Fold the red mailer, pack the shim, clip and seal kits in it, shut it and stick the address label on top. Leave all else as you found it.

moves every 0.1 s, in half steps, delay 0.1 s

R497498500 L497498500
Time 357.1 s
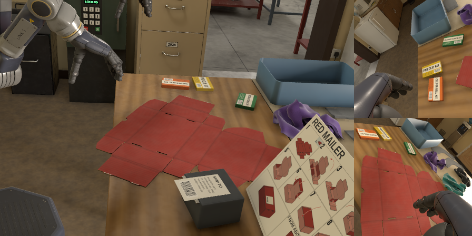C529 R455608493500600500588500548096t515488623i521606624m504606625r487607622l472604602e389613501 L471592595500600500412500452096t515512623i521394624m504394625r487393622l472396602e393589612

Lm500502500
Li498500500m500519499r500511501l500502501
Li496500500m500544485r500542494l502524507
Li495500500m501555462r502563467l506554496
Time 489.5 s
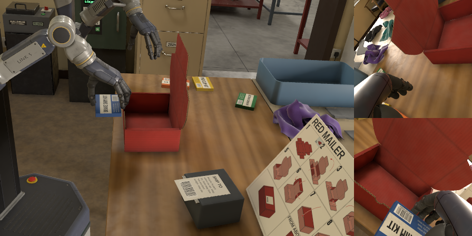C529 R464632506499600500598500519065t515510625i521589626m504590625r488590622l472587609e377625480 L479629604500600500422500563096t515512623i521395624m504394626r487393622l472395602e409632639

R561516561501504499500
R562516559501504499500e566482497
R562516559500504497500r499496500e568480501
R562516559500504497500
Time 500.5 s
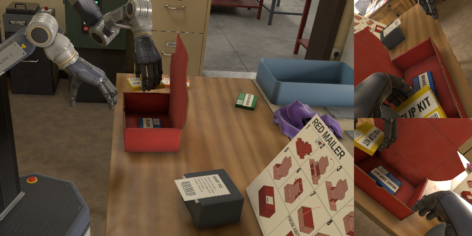C529 R453629497500600500598500520088t515495624i521598626m504599625r487599622l472599605e368627483 L484636549499600501465499594065t516492624i521413626m504413625r488413622l472417609e440621633

L509512395497530497500e555458442
L509510401496528499500t499477498m500508499r500503500
L506506439497516500500
hold
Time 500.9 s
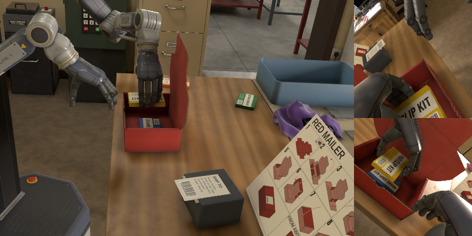C529 R453629496500600500598500520088t515495624i521598626m504599625r487599622l472599605e368627483 L486639527500600501486499599065t515492625i521413626m504413625r488413622l472417609e452612620

hold
hold
L500498503499500499500
hold
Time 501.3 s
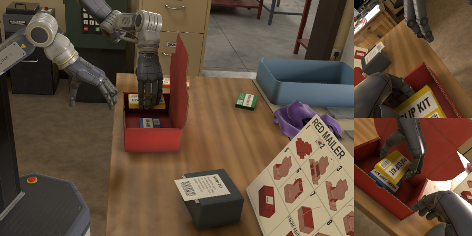C529 R453629497500600500598500520088t515495624i521598626m504599625r487599622l472599605e368627483 L486639527500600500487500599065t515493625i521413626m504413625r488413622l472417609e453611618

L506512503
L516534504
L520550505
L516554504
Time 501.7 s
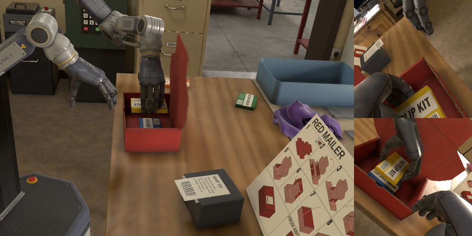C529 R453629496500600500598500520088t515495624i521598626m504599625r487599622l472599605e368627483 L489644527500600500487500599065t515493625i521413626m504413625r488413622l472417609e452612618

L511554503
L504554501
L500546503
L500530503
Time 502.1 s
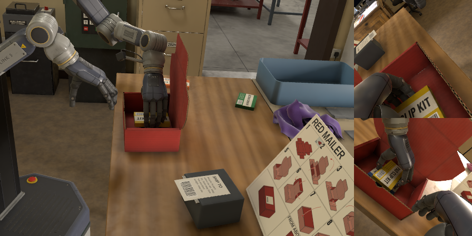C529 R453629496500600500598500520088t515495624i521598626m504599625r487599622l472599605e368627483 L491656527500600500487500599065t515493625i521413626m504413625r488413622l472417609e449615618

L499516501
L497512503
L499508501t501477497r500503500
hold
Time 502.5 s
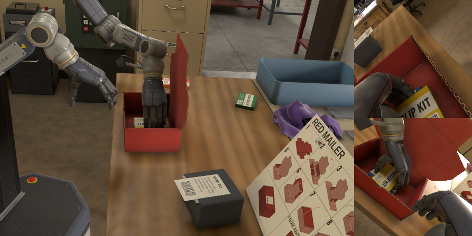C529 R453629496500600500598500520088t515495624i521598626m504599625r487599622l472599605e368627483 L491660527500600499487501599065t515493625i521413626m504413625r488413622l472417609e448616618

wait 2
Lt501482499i500509500m500505499r500502500
L497500503t500494500i500503500m500502500r500501500
Lt500501500i500499500m500499500r500499500l500499500
L499498501t500502500i500498500m500498500r500497500l500497500
L499492501t500503500i500496500m500496500r500496500l500496500
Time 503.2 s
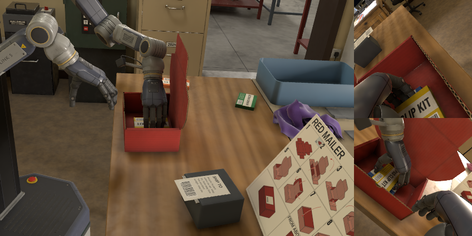C529 R453629496500600500598500520088t515495624i521598626m504599625r487599622l472599605e368627483 L491660527500600499487501599067t515494624i521413626m504413625r487412622l472416609e448616618

L499482501t500503500i500495500m500495500r500495500l500496500
L496454502t500511500i500488500m500489500r500489500l500487496e516486504
L493430502t500516498i500488499m500485500r500485500l500485494e520480505
L483422500t500513498e518480501
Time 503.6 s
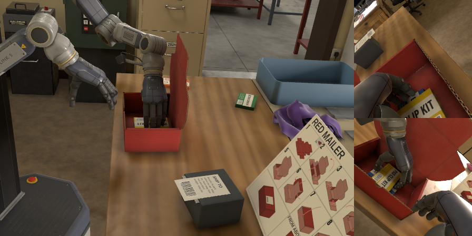C529 R453629496500600500598500520088t515495624i521598626m504599625r487599622l472599605e368627483 L491655527500600500487500599079t515500624i521405626m504406625r487405622l472409608e449615618

L476422499i500495499r500494499l500493496e517482500
L479414499t500502500i500496499m500498500
L484404499l500498499
L490398504500498500500
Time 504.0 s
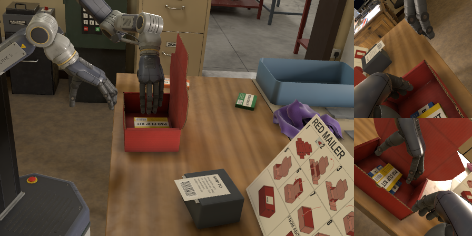C529 R453629496500600500598500520088t515495624i521598626m504599625r487599622l472599605e368627483 L487637527500600500487500599096t515513623i521395624m504394625r487394622l472397603e453611618

L495398514501496501500
L494408541501488501500
L492426569500480500500e511488538
L491452594500476500500e494506558
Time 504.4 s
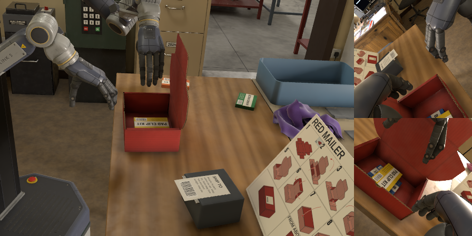C529 R453629496500600500598500520088t515495624i521598626m504599625r487599622l472599605e368626483 L485616530500600500482500598096t515512623i521394624m504394625r487393621l472396602e459604618

L491474605500472500500e480520564
L490490609500470500500
L488498611501470501500
L490500609501470501500
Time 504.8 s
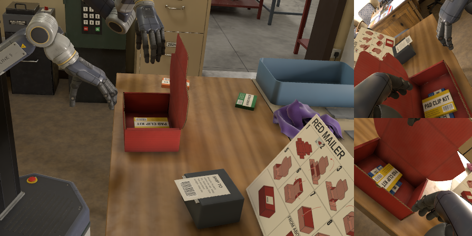C529 R453629497500600500598500520088t515495624i521598626m504599625r487599622l472599605e368627483 L484609552501600499462501593096t515512623i521394624m504394625r487393621l472396602e455608632

L490500609501470501500
L490500609501470501500
L491502611501472501500
L500502610501478501500e449518545
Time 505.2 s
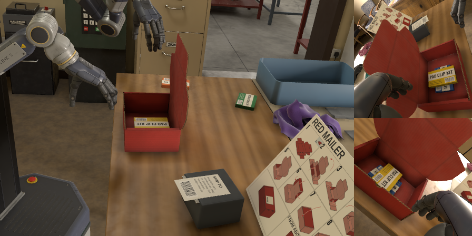C529 R453629497500600500598500520088t515495624i521598626m504599625r487599622l472599605e368627483 L482609575501600500442501582096t515512623i521394624m504394625r487393621l472396602e444615643

L511500607501488501500e456510543
L526500603501506501500e470498543
L542500592500520500500e486478555
L550500572500530500500e504466551
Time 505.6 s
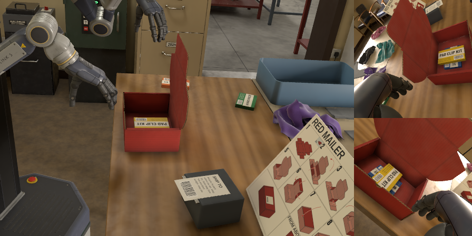C529 R453629497500600500598500520088t515495624i521598626m504599625r487599622l472599605e368626483 L484609598500600500436500577096t515512623i521394624m504394625r487393621l472396602e434618652

L551500551500536500500e519464532
L549500536500538500500
L546502527501538499500
L544508523501538499500
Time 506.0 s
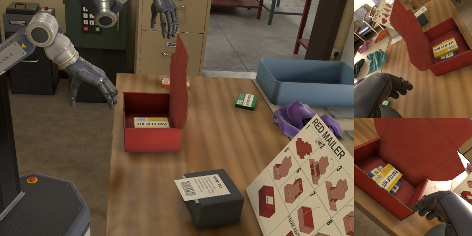C529 R453629497500600500598500520088t515495624i521598626m504599625r487599622l472599605e368626483 L495609611500600499458500591096t515512623i521394624m504394625r487393621l472396602e437610660

L546514522500538500500
L546528522500538500500
L543544522501536499500
L536570518501530499500
